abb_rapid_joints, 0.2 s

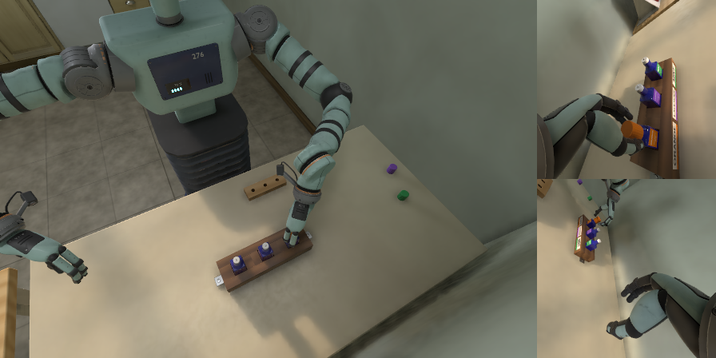R joints 1 91 6 112 112 -44 -22, 466 -390 208, 38 -4 -92, 66 71 24, 45, tips 13 10 105, 21 67 105, 5 68 105. L joints 62 39 -49 88 82 -76 31, 564 74 104, -1 2 -100, -72 69 1, 33, tips 13 -16 105, 20 -62 105, 5 -62 105. Torso joints 284. Base. Camera 750 -101 724, -48 26 -83, 46 89 1
T_ROB_R: MoveAbsJ [0.7,90.8,5.6,112.1,111.9,-44.0,-21.8], vmax, fine, tool0;
T_ROB_R: g_MoveTo 44.7;
T_ROB_R: Set_thumb [12.9,10.4,104.5];
T_ROB_R: Set_index [20.5,67.4,104.9];
T_ROB_R: Set_middle [4.9,67.9,105.3];
T_ROB_L: MoveAbsJ [62.5,39.1,-48.8,88.4,82.5,-75.6,31.4], vmax, fine, tool0;
T_ROB_L: g_MoveTo 33.5;
T_ROB_L: Set_thumb [12.6,-16.3,104.8];
T_ROB_L: Set_index [20.1,-62.4,105.2];
T_ROB_L: Set_middle [5.2,-62.3,105.3];
Set_torso [284.1];
Set_base [0.0,0.0,0.0];

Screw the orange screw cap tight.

T_ROB_R: MoveAbsJ [0.9,90.8,5.3,112.0,111.7,-44.0,-21.8], vmax, fine, tool0;
T_ROB_R: g_MoveTo 45.0;
T_ROB_R: Set_thumb [12.2,10.8,104.5];
T_ROB_R: Set_index [20.4,67.0,105.6];
T_ROB_R: Set_middle [4.9,68.1,105.3];
T_ROB_L: MoveAbsJ [63.4,37.3,-52.1,93.8,68.3,-87.5,71.4], vmax, fine, tool0;
T_ROB_L: g_MoveTo 23.1;
T_ROB_L: Set_thumb [12.6,-23.2,104.8];
T_ROB_L: Set_index [20.1,-58.4,105.2];
T_ROB_L: Set_middle [5.2,-57.3,105.3];
Set_base [-0.1,0.0,0.0];
